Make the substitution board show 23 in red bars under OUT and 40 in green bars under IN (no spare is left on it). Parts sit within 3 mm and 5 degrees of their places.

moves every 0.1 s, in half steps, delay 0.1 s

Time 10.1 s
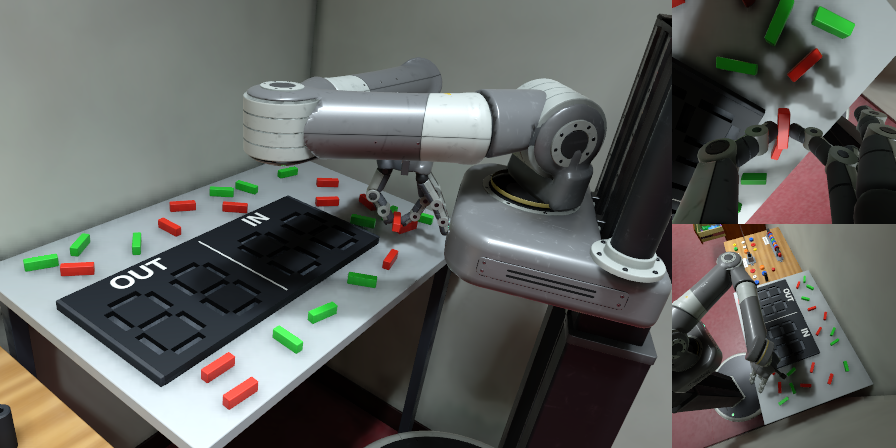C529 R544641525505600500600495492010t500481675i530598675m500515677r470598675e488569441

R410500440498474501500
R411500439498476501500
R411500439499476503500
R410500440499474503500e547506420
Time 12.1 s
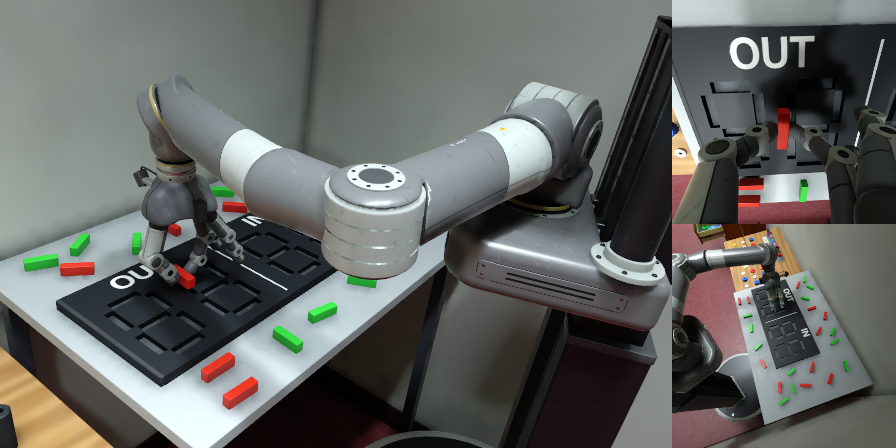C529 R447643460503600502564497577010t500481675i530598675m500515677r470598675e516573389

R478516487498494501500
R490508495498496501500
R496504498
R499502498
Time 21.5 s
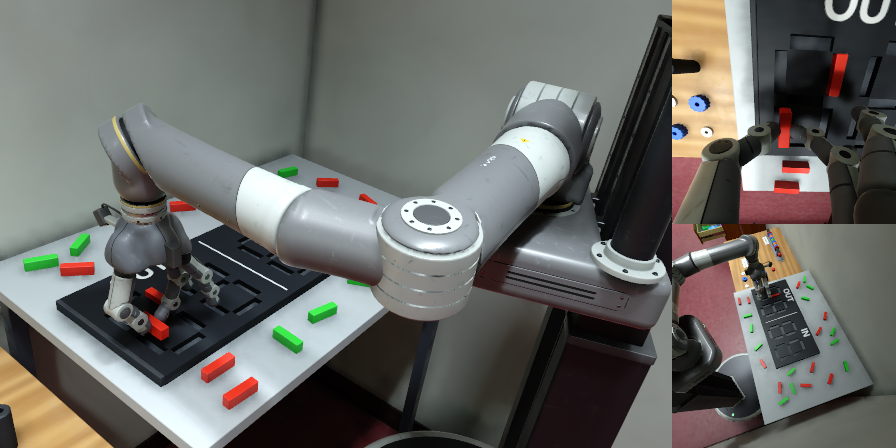C529 R445645430501600502559497581010t500483675i530595676m500517677r470595676e529576378

hold
hold
R500500500
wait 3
R497500499502500499500
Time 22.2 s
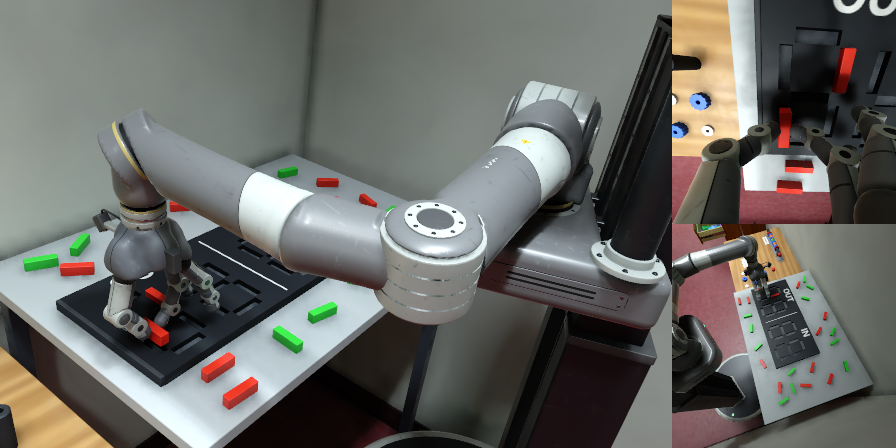C529 R445646428501600502559498581010t500483675i530595676m500517677r470595676e530576377

R495502496503500498500
R496508498
R500512500
R500512500
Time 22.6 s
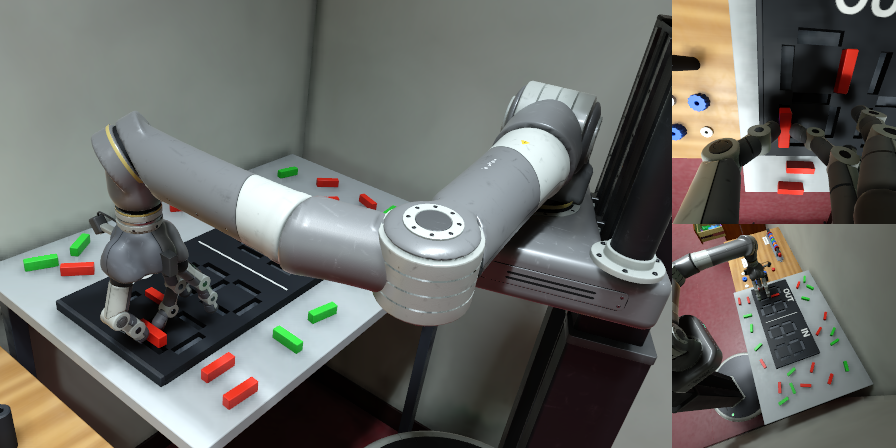C529 R445646428502600503559496581010t500483675i530595676m500517677r470595676e530577378

R500510500
R500508500
R501508502
R501508502
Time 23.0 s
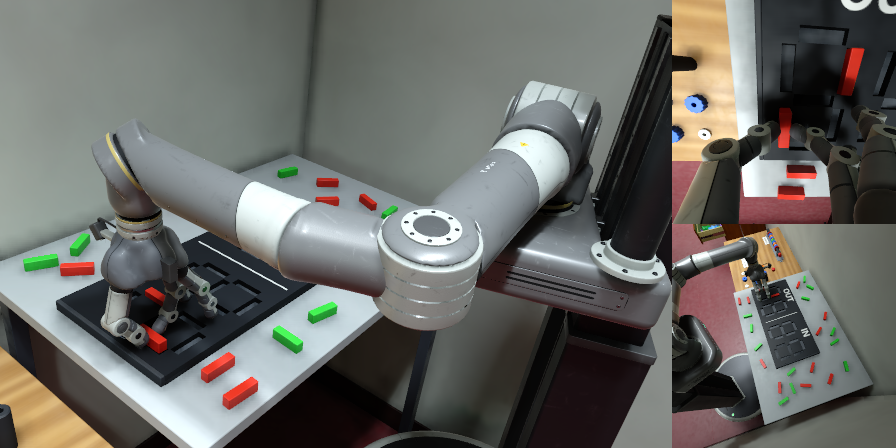C529 R445649428502600503559496581010t500483675i530595676m500517677r470595676e530579378

R500506500
hold
hold
Rt500508497m500487495r500499500
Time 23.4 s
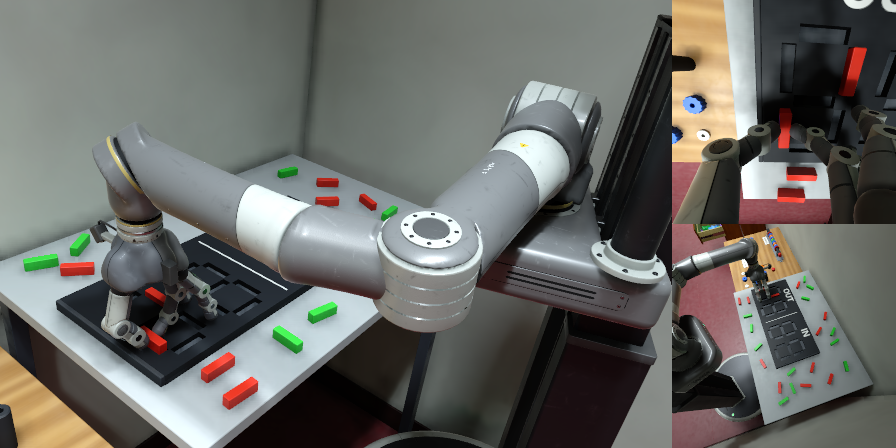C529 R445650428502600503559496581010t500483675i530595676m500517677r470595676e530579378

R500500500t500503499m500496499r500499500
R500498500t500499500m500501500r500501500
R501494502t500498500m500502500r500501500
R506482506t500497500m500503500
R510472513t500496500m500504500e501486497
R516474523t500487500i500514493m500510500r500514493
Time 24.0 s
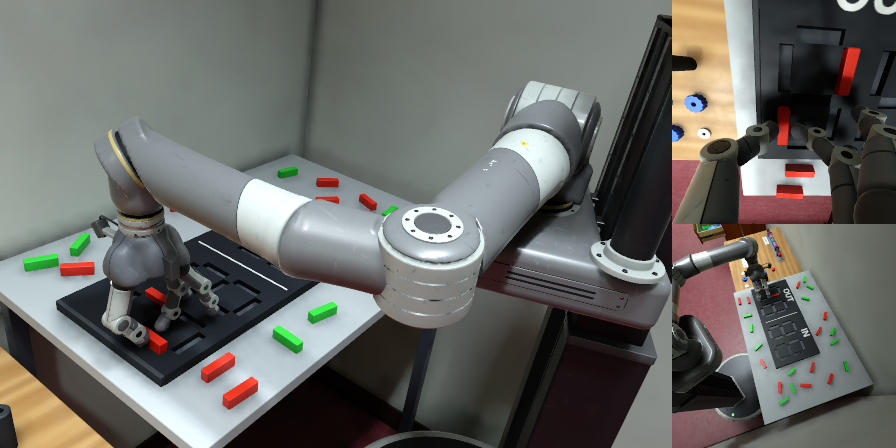C529 R445647429502600503559496581016t500481676i530595676m500520678r470596676e530578378

R519482528501502497500t500489500i500517491m500508500r500520489
R517492525502502496500t500491500i500521488r500520488
R515502521505500497500i500517488r500513490
R508510509i500513490r500509493
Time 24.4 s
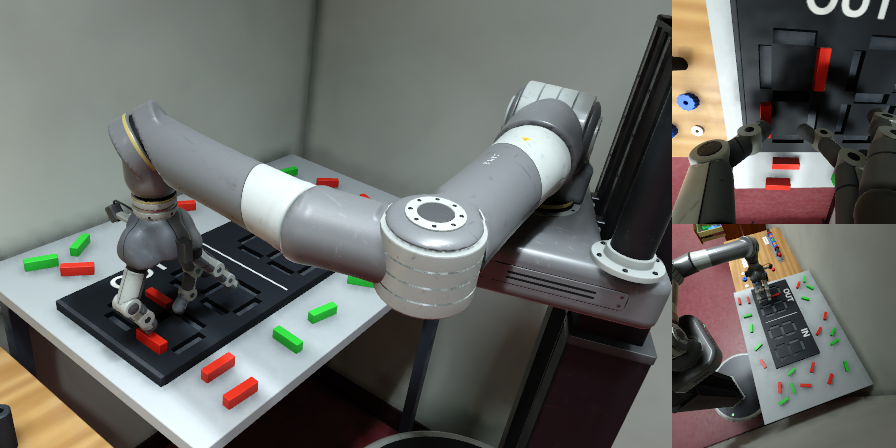C529 R449644434503600504560494580034t500470676i530613666m500528678r470615665e530575377

R500516500i500509493r500508493
R498518497
R499518498
R500516500r500504496
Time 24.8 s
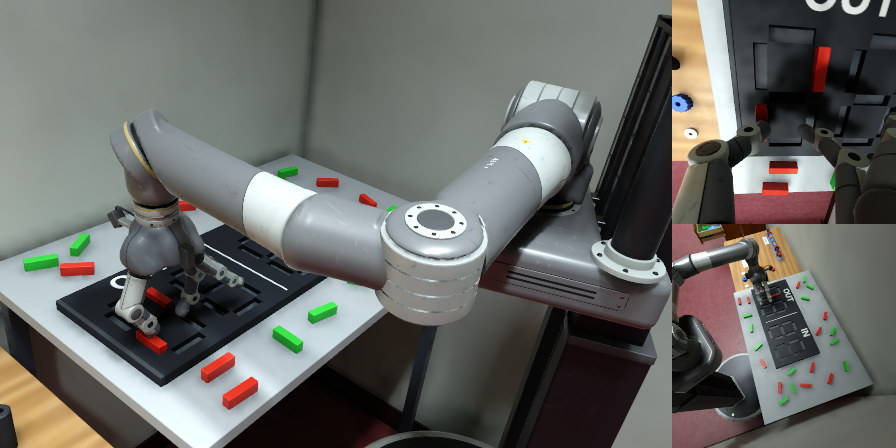C529 R450647434504600505559494580035t500470675i530624657m500528678r470621660e530577377

Rr500505496
Rt500497501
hold
R501506502r500501499
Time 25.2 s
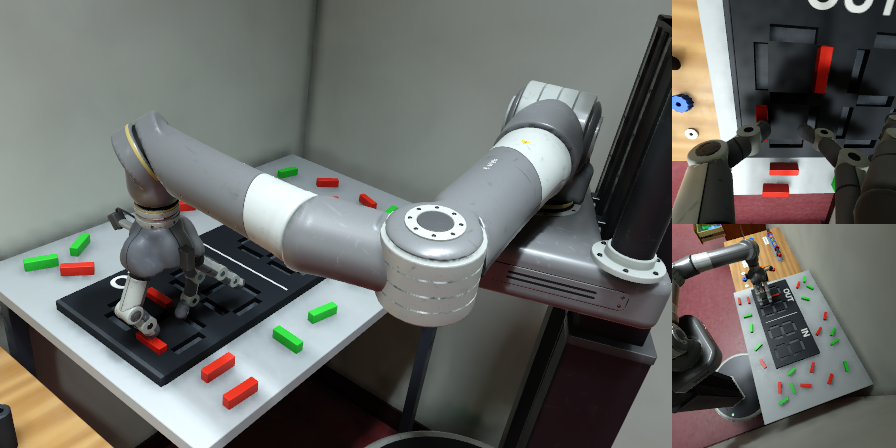C529 R450647434503600505559494580035t500470675i530624657m500528678r470624658e530577377

R500496500
R502482503t500497501e499490498
R509472518502496499500e496484500
R518472538500492500500t500500501e492476502
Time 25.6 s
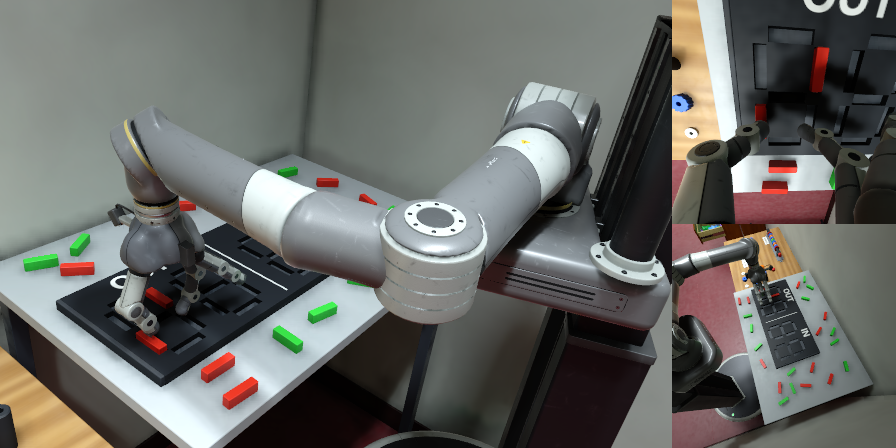C529 R450645435504600505559494581037t500468676i530624657m500528678r470625657e530576377

R529482562500488500500t500501500e489474505
R536492579500486500500e481480511
R541496590500484500500e475484517
R543498593500482500500
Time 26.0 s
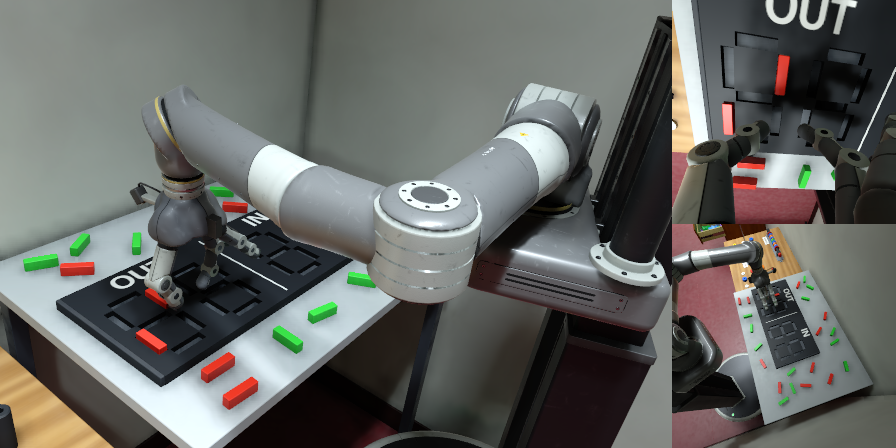C529 R457641450503600505551494586037t500468676i530624657m500528678r470625657e528571378

R544500595502480499500
R543502593502482499500
R543500593500482500500e460482534
R544500595500482500500e457482540
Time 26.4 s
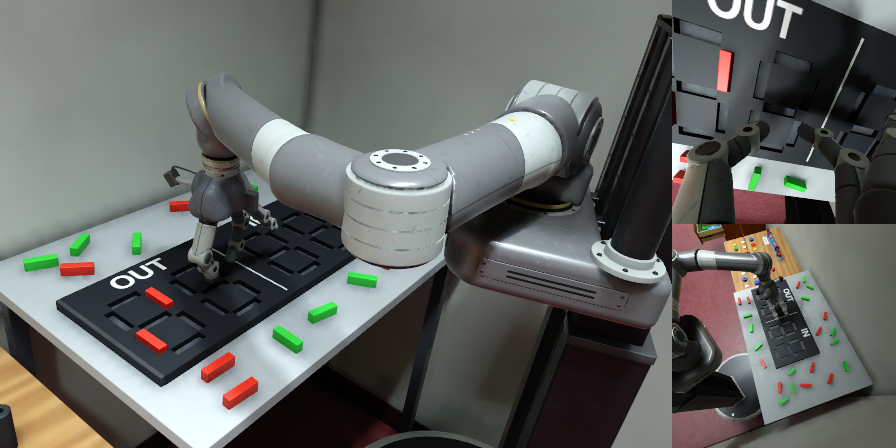C529 R466641470502600505538494592037t500468676i530624657m500528678r470625657e521566384

R544498595502482499500e456482543
R544498595502482499500e455482549
R544500595500482500500e451484558
R544502595500482500500
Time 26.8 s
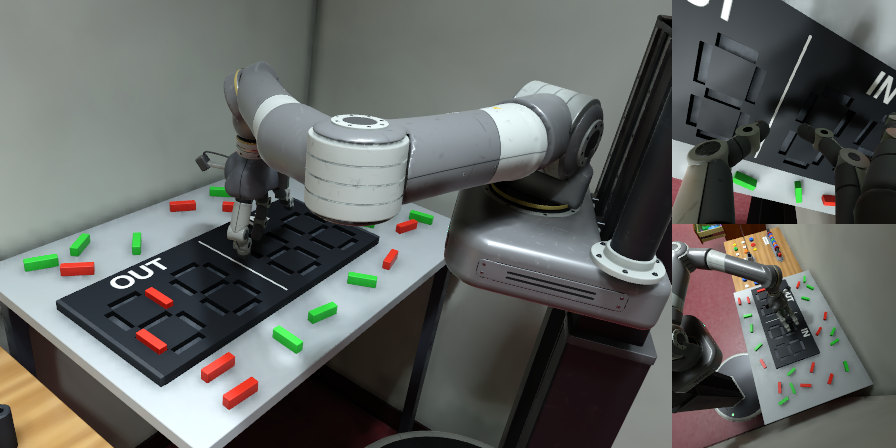C529 R476642492501600505524495597037t500468676i530624657m500528678r470625657e510561394

R541500594502482499500
R544500595502482499500
R544498595500482500500e457480580
R543500593500482500500e461486582
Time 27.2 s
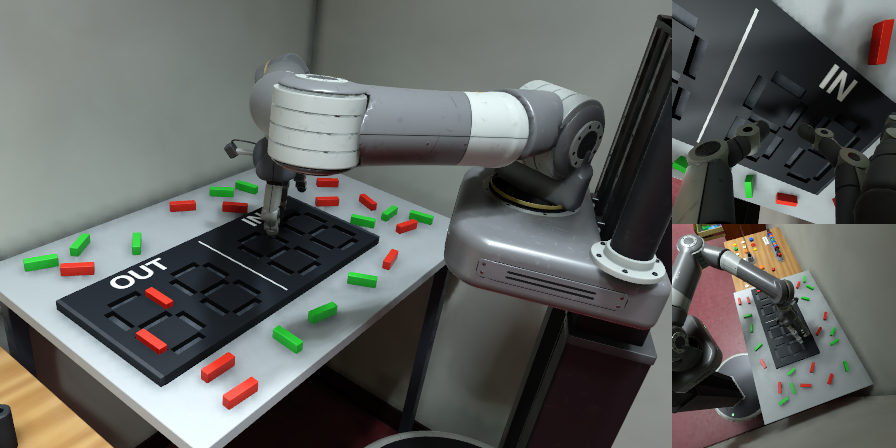C529 R486641513500600505510495599037t500468676i530624657m500528678r470625657e499556410

R543500593502482499500e466486586
R543500593503482501500e471486590
R544500595501484502500e474488600
R544500595500484500500e480488601
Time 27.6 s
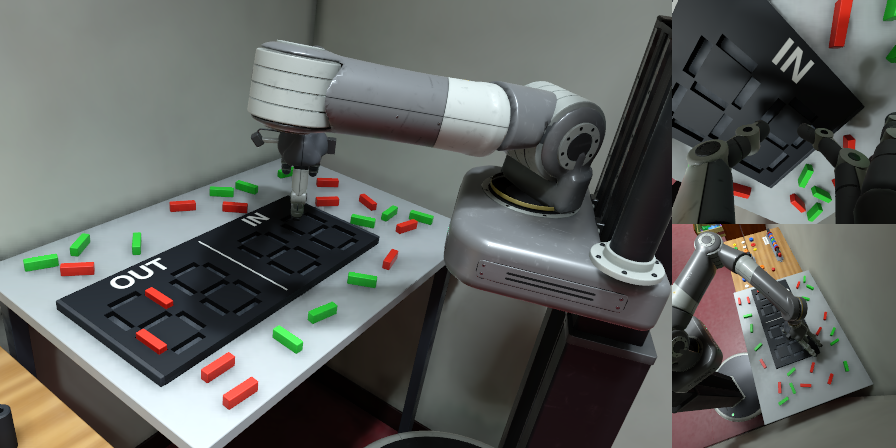C529 R495642534499600505495495600037t500468676i530624657m500528678r470625657e491552431

R544500595502482499500e487488602
R543502593502482499500e492492599
R542508587501482502500e496500594
R537516580501484502500
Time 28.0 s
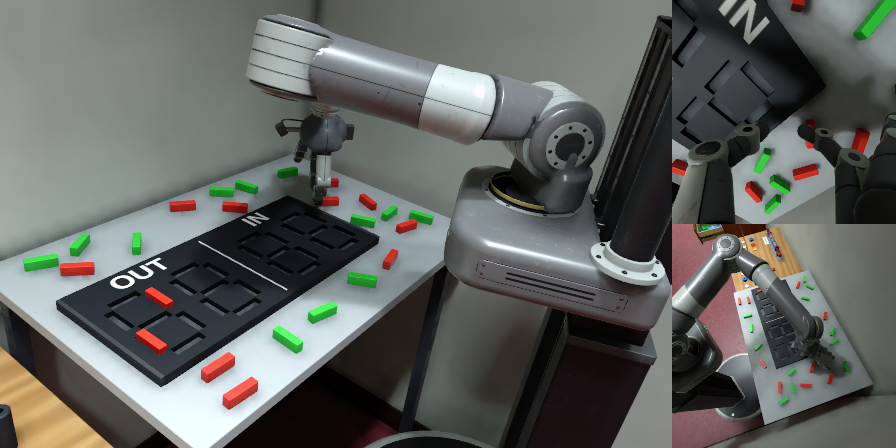C529 R505642555499600504482495598037t500468676i530624657m500528678r470625657e488549454

R529520562502488499500
R519518542502492499500
R512514523
R507508512
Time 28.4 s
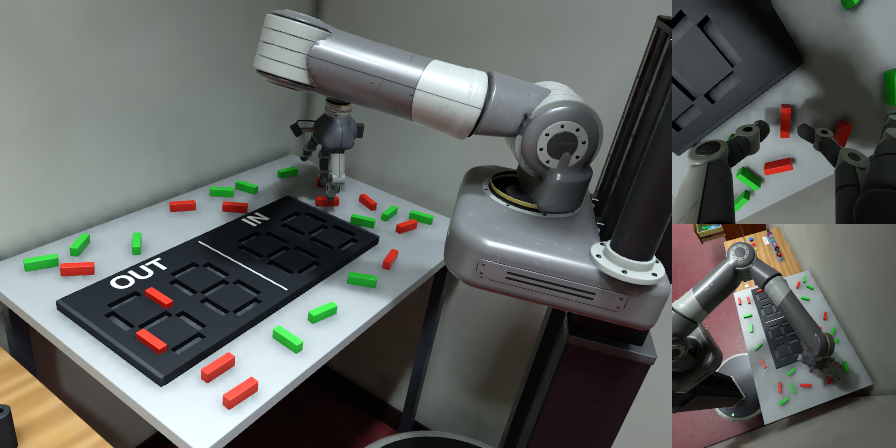C529 R510646567499600504473496596037t500468676i530624657m500528678r470625657e489550471

R503502505
R501500502
R500500500500498500500
hold
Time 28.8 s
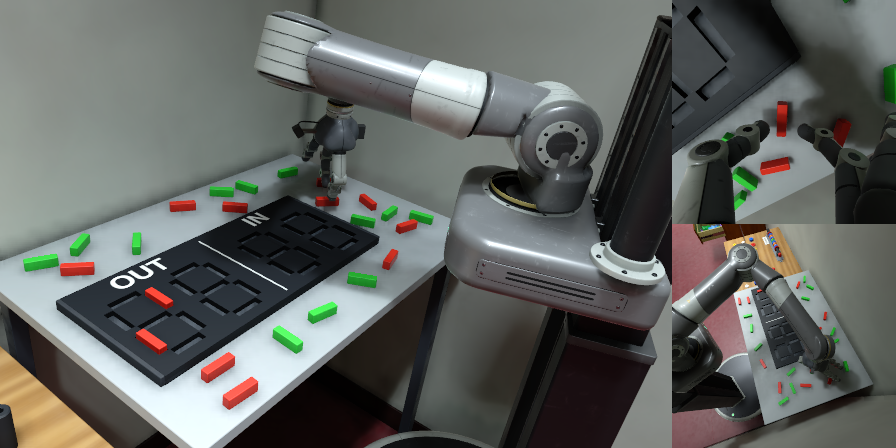C529 R511647568499600505473495596037t500468676i530624657m500528678r470625657e489551473

hold
R499510498t500505500m500496500
R497522499503502501500
R498526501t500505500m500496500
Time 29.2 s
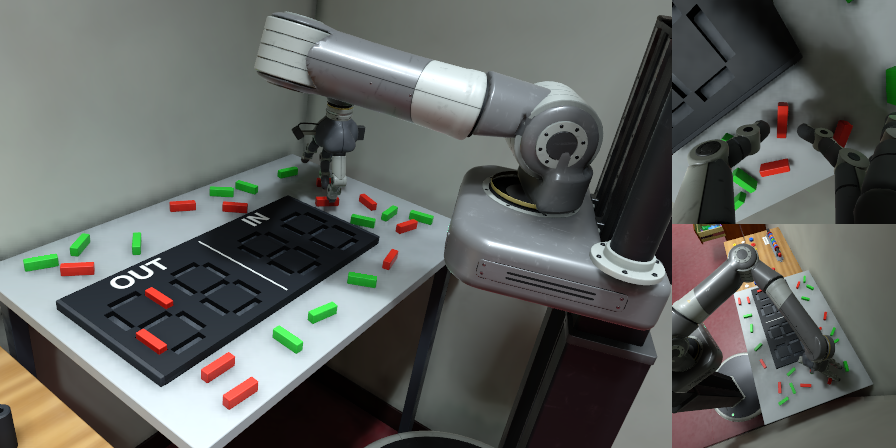C529 R511648568499600505473495596034t500470676i530624657m500527678r470625657e489551473

R499522498500500500500t500505500m500496500e498518501
R500514500t500505500m500496500e498516501
R500508500t500505500m500496500
R500504500t500505500m500496500
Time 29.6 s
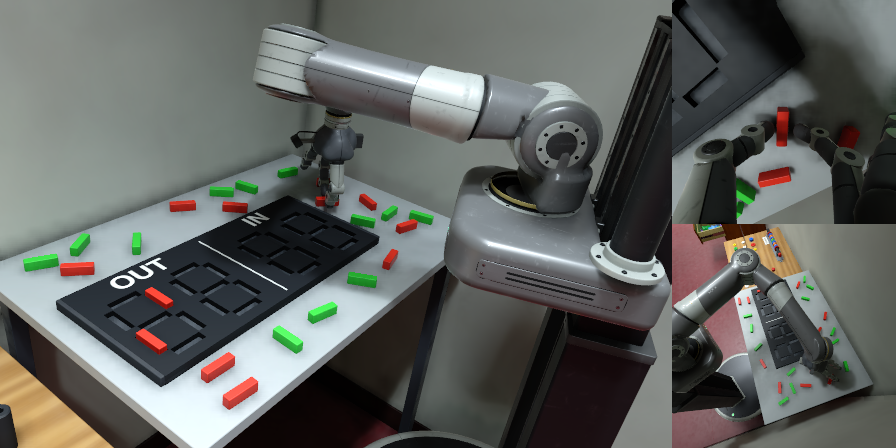C529 R511653568499600505473495596023t500476676i530624657m500522678r470625657e488555473

Rt500505500m500496500
Rt500505500m500496500
Rt500505500m500496500
Rt500505500m500496500
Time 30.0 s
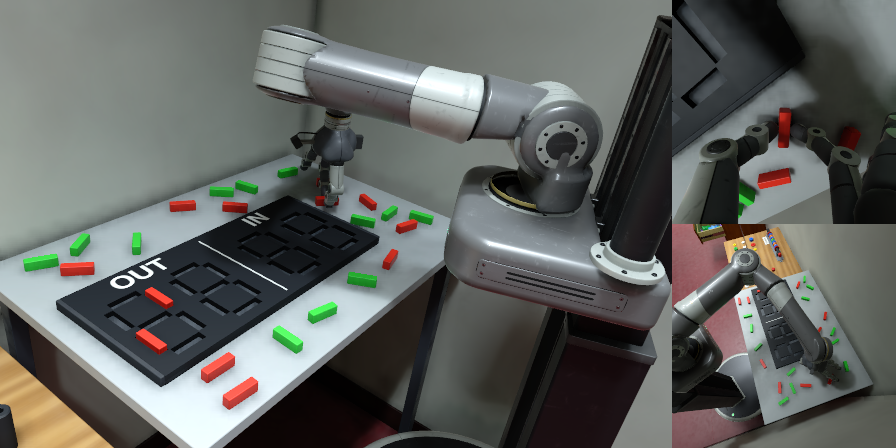C529 R511653568499600505473495596014t500481676i530624657m500518678r470625657e488556473

Rt500503499m500496499r500499501
R500498500t500506497i500496503m500489496r500496504
R500496500t500510495i500493506m500483492r500493506
R500488500i500493506m500482492r500492507
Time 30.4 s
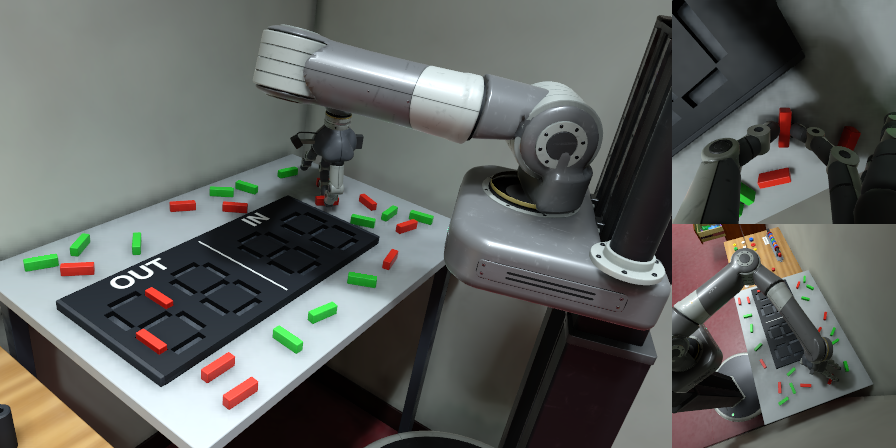C529 R511653568498600505473495596012t500483676i530622659m500517678r470623659e488556473

R500474500t500511496i500492506m500482493r500490508
R498462497i500492506r500492506
R493460481500498500500i500492506
R486460462500494500500i500492505r500496503
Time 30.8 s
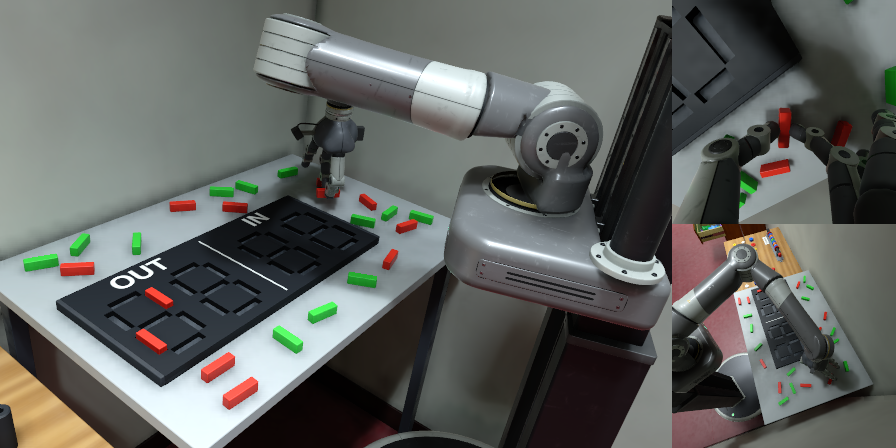C529 R510647567498600505473494596010t500483676i530613666m500517678r470612668e489552472

R476470437499490498500i500492505r500497502e498476431
R467480419499488498500e499484414
R464492410497488499500i500493504e502488407
R463498405498488501500e508488406
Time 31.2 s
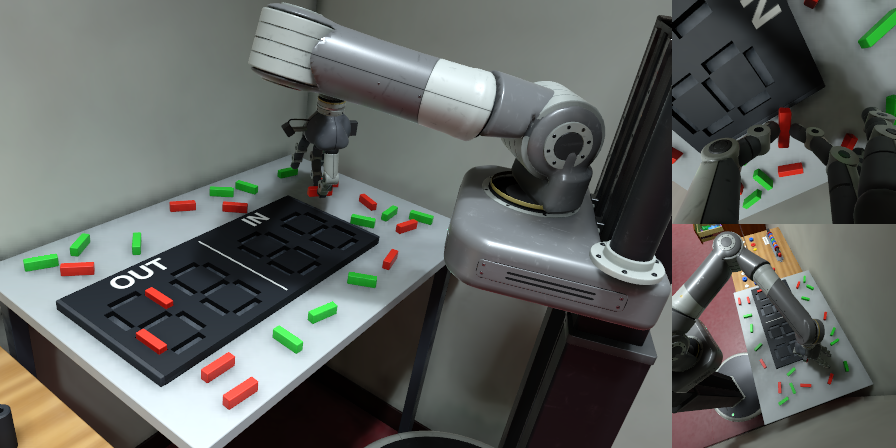C529 R504641552498600505466494594010t500483676i530605671m500517678r470608670e488546458

R464500403498486501500i500494503r500499500e514488405
R463500401497486499500e519488401
R464500403499486498500i500497501r500498501e525494403
R462500404499486498500i500497501r500495503e530496407
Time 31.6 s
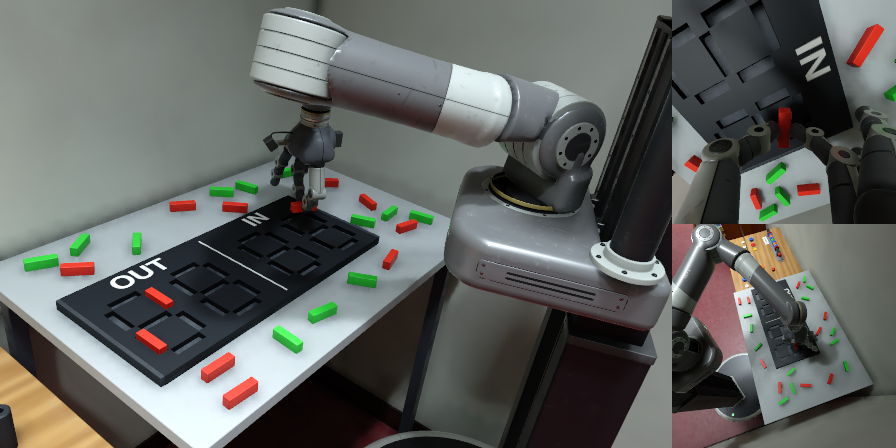C529 R496641531498600505456495590010t500483676i530599675m500517678r470606671e492544436

R462500404497488499500i500497501r500494503e534496414
R462502404497488499500e538496416
R465502404497486499500e542498418
R464500403497486499500i500499501r500496502
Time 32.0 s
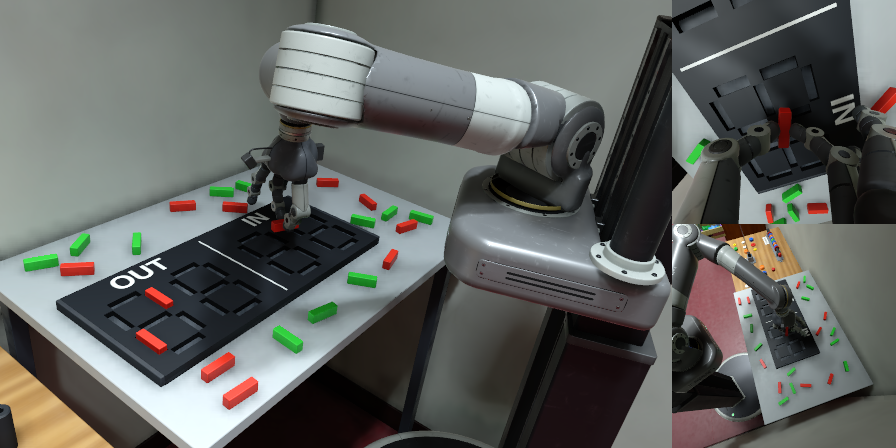C529 R488641509498600504448495585010t500483676i530596676m500517678r470600674e499543415

R464500403497486499500
R462500404499486498500e552500431
R463500405500486500500e554506434
R462500404498486501500e554504439
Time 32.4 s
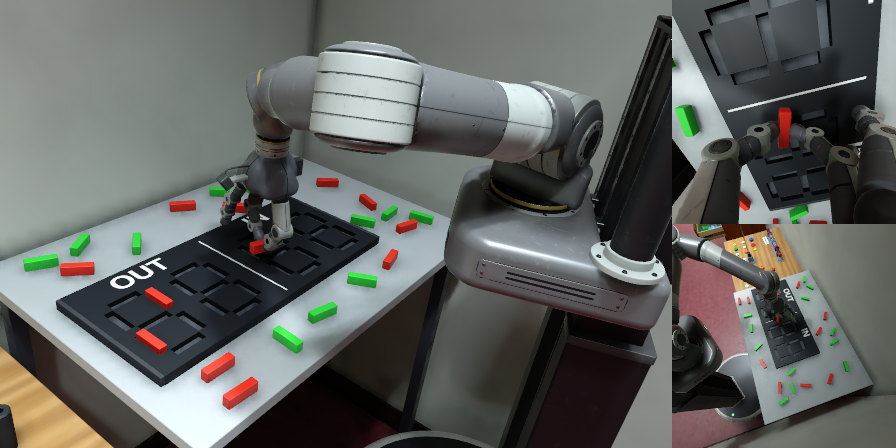C529 R480641487498600504439496579010t500483676i530595677m500517678r470597675e511543397

R462500404497486499500e550504448
R462500404497488499500e549504454
R462500404497488499500e548506456
R464500403498486501500
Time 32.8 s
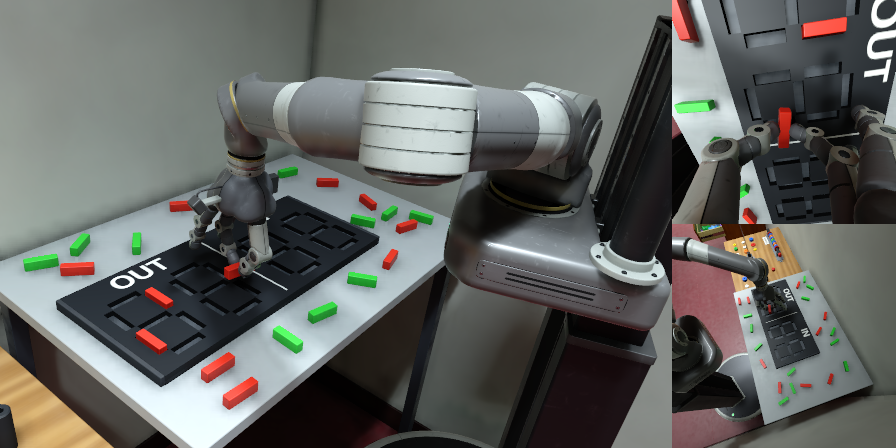C529 R471641466498600502431497572010t500483676i530595677m500517678r470597676e522545385

R465500404500486500500
R463502405499486498500
R464508410497488499500e530514477
R469514418498488501500e525522480
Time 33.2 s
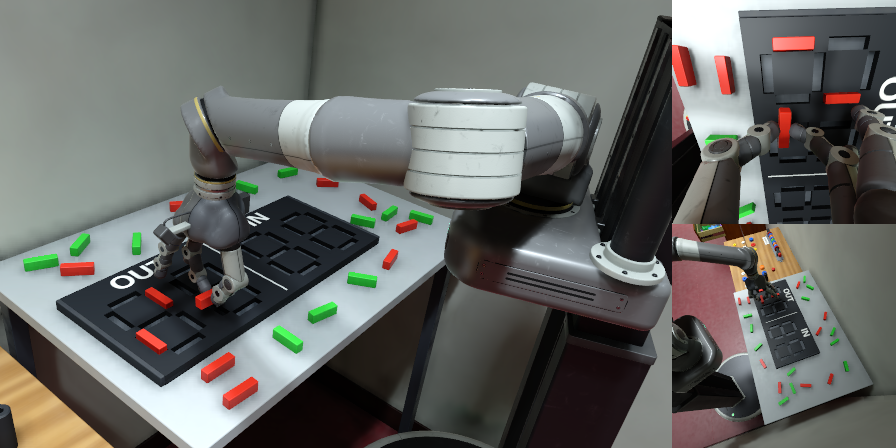C529 R463641444499600502424497564010t500483676i530595677m500517678r470597676e532546377

R478518436498490501500e518522484
R483520457498494501500e509516492
R490514476
R494508487498498501500
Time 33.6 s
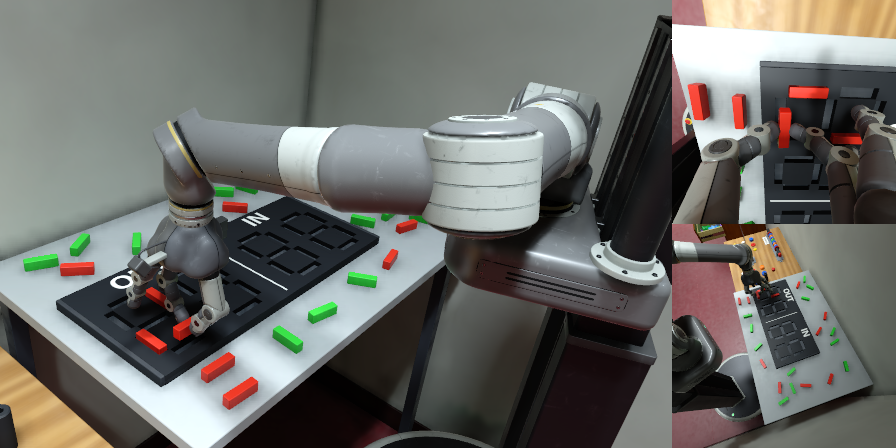C529 R459646432498600502420498560010t500483676i530595677m500517678r470597676e536551374

hold
R500502500
hold
hold
hold
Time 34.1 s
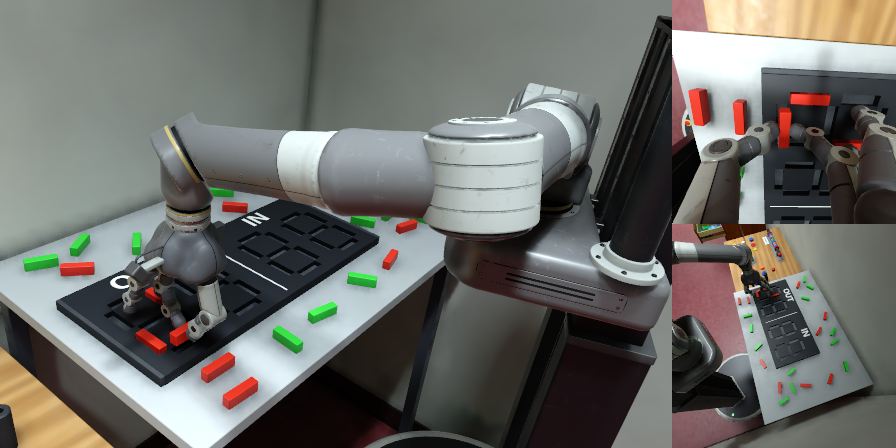C529 R458646430498600501420498559010t500483676i530595677m500517678r470597676e537551374

R503500498501500502500
R504500495504502502500
R504504495
R501510497
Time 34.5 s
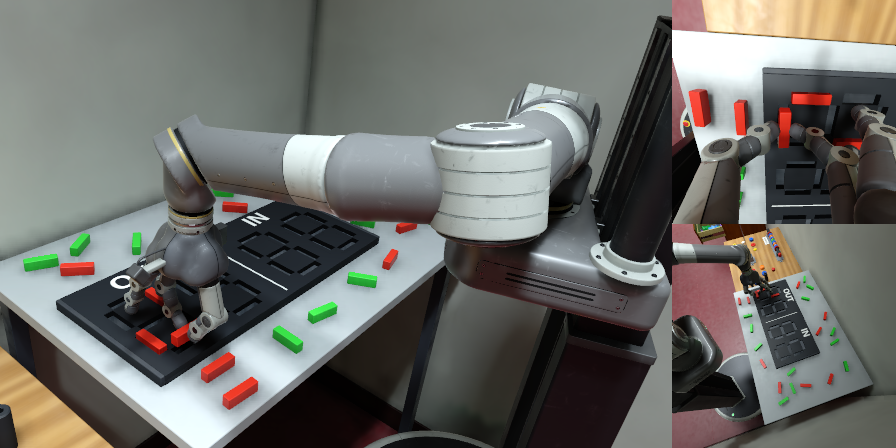C529 R459646430497600503420496560010t500483676i530595677m500517678r470597676e538552373

R500512500
R500510500
R500508500
R501508502
